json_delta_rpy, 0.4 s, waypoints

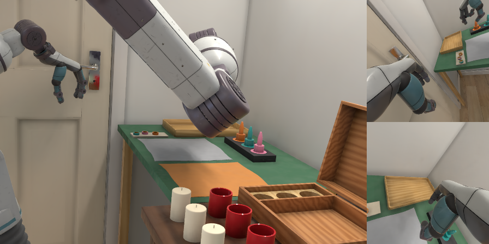R 734 -48 931, 2 0 -100, 97 22 2, 39, tips 23 19 144, 21 102 152, 8 54 93. L 428 327 930, 14 2 -99, -99 -8 -14, 58, tips 22 -19 153, 30 -97 155, 6 -97 155. Base. Camera -432 -942 1198, 74 64 -22, 66 -74 8

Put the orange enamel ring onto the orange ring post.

{"right": {"position": {"x": -35.1, "y": 63.5, "z": -6.0}, "rotation": {"roll": -0.1, "pitch": -0.2, "yaw": 0.0}, "grip": 0.18, "thumb": {"thumb_x": 1.1, "thumb_y": 10.0, "thumb_z": -11.5}, "index": {"index_x": 3.9, "index_y": -15.8, "index_z": -16.8}, "middle": {"middle_x": 0.0, "middle_y": 0.0, "middle_z": -0.1}}, "left": {"position": {"x": -0.2, "y": -0.1, "z": -0.1}, "thumb": {"thumb_x": 0.1, "thumb_y": 0.2, "thumb_z": 0.0}, "index": {"index_x": -0.2, "index_y": 0.2, "index_z": -0.4}, "middle": {"middle_x": 0.0, "middle_y": 0.5, "middle_z": -0.4}}, "base": {"forward": -0.1, "left": 0.0, "turn_left": 0.0}}
